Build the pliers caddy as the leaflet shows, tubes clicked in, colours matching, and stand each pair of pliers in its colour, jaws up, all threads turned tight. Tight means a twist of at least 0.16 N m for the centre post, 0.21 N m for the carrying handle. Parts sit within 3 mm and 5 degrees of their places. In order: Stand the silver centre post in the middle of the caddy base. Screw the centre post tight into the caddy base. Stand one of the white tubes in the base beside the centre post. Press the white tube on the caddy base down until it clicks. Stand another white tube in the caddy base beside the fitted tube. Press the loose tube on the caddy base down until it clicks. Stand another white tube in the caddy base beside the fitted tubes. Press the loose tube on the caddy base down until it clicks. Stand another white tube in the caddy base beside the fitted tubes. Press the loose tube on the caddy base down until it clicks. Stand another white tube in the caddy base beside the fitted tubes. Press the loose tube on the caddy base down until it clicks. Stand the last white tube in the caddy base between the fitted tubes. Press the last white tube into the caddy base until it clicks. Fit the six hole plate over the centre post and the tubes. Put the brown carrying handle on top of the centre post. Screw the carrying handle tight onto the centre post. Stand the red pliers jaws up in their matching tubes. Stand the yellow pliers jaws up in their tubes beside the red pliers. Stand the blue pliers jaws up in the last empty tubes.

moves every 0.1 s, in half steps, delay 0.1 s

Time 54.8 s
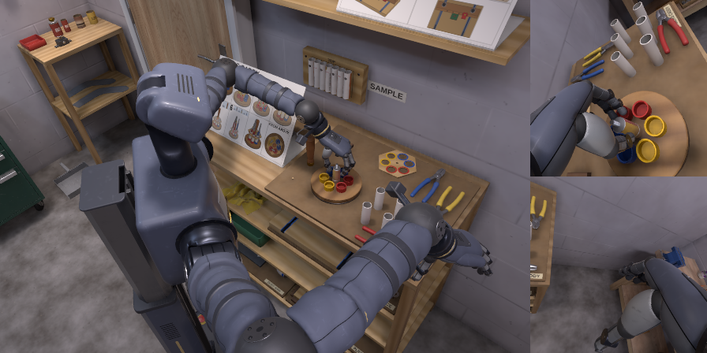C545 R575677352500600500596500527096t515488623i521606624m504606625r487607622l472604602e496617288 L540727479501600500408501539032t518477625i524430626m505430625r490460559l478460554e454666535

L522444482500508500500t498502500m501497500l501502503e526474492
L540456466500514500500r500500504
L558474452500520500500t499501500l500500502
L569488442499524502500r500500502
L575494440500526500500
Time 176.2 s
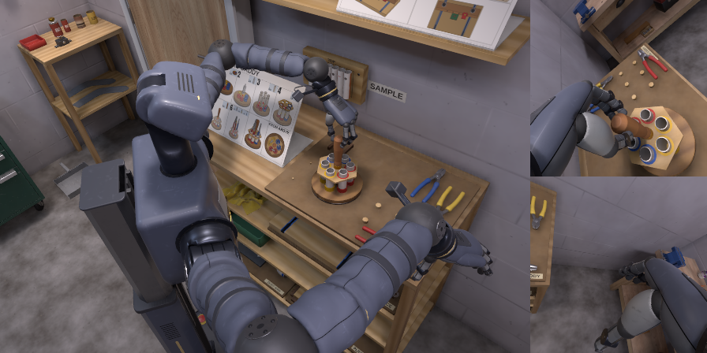C545 R575677352500600500596500527096t515488623i521606624m504606625r487607622l472604602e495616288 L541699479500600500436500577022t519472624i524434626m505436625r490457556l478459551e456650533

L496498498500530500500
L496498498500516500500t493479493m501508497
hold
hold
L498498499500500500500
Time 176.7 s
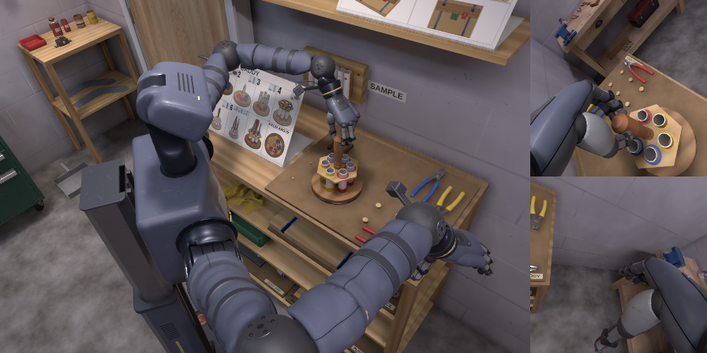C545 R575677352500600500596500527096t515488623i521606624m504606625r487607622l472604602e495616288 L541699479500600500447501585022t519472624i524434626m505436625r490457556l478459551e458651533

Lt492479493
hold
hold
L498500499500500500500
Lt492479493
hold
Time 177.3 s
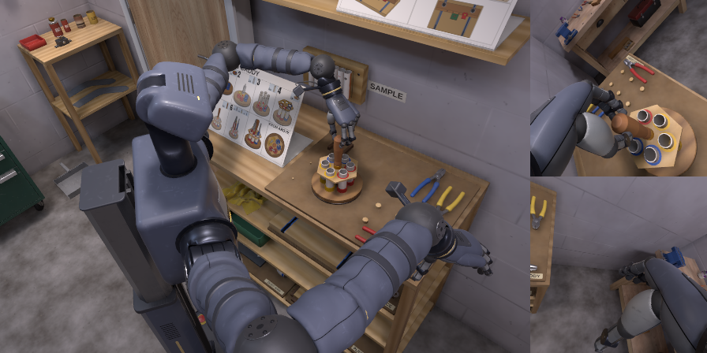C545 R575677352500600500596500527096t515488623i521606624m504606625r487607622l472604602e495616288 L541699479500600499446501584022t516473624i524434626m505436625r490457556l478459551e458651533

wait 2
L498498499500498500500t496488497i499508498m501504499
L496498498502492501500t500499500i500501500m500501500
L496498498502480501500t501501500i500499500m500499500
L496500498500468500500t501502500i500497500m500497500
L496500498500458500500t501503500i500496500m500496500
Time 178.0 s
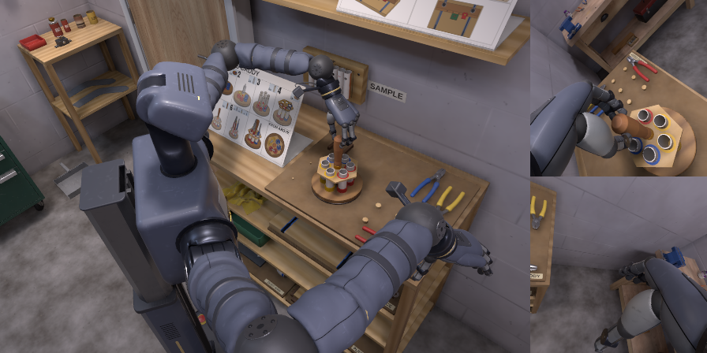C545 R575677352500600500596500527096t515488623i521606624m504606625r487607622l472604602e495616288 L541699479500600500434500575027t515475625i524432626m505434625r490457556l478459551e456650533

L498498499500452500500t500505500i500494500m500494500r500501502l500501501
L500500500500450500500t500503500i500497500m500495500r500500504e485480499
L500500500500452500500i500499499m501497500r500501503l501502505
L500498500500470500500r500501506l501501504
hold
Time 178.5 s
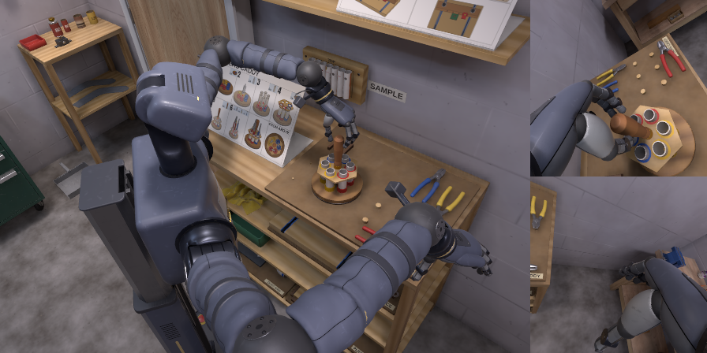C545 R575677352500600500596500527096t515488623i521606624m504606625r487607622l472604602e495616288 L540699479500600500410500544036t515479624i524428626m506428625r490458560l478461554e452647533

L500500500500498500500r500501505l500500502
Lr500500502
Lt500499500r500500502l500500502
Lr500500501
Ll501500502
L499500502
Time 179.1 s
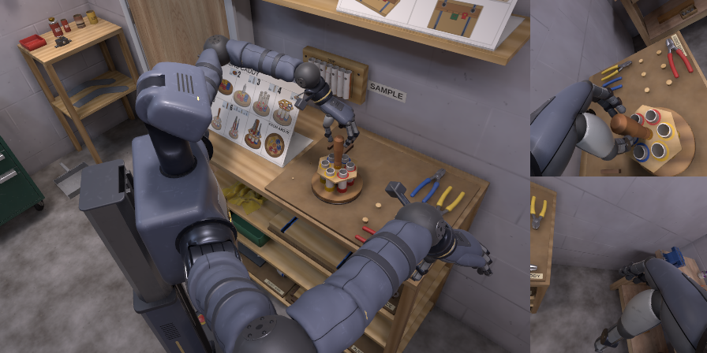C545 R575677352500600500596500527096t515488623i521606624m504606625r487607622l472604602e495616288 L540699478500600500409500542035t516478624i524428625m506428625r490459566l479461559e452646533

hold
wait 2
L501500498t499495500i500505500m500505500
L502498496
Lt500495500i500505500m500506500
Lt501500500i500505500m500506500
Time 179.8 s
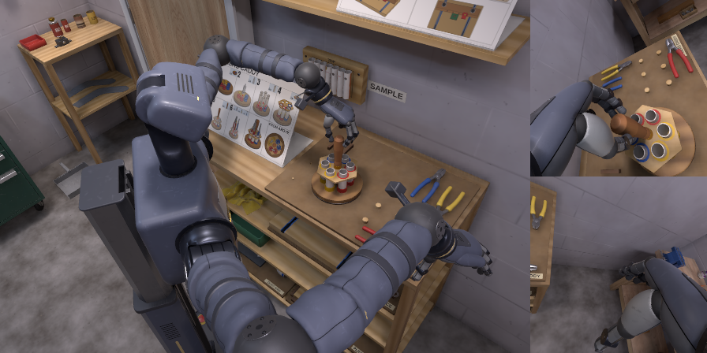C545 R575677352500600500596500527096t515488623i521606624m504606625r487607622l472604602e495616288 L541699478500600500409500542027t515475625i524432625m506432626r490460566l479461559e452646533

Li500505500m500501500
L500500500500502500500t500497499i499500500m500502499
L500502500500510500500t501484496i499504498m500507497r500500499l500500499
L497504501500518500500t502473491i498510496m499512495r500500497l500500497
L499502502500524500500t502469489i498513496m499514494
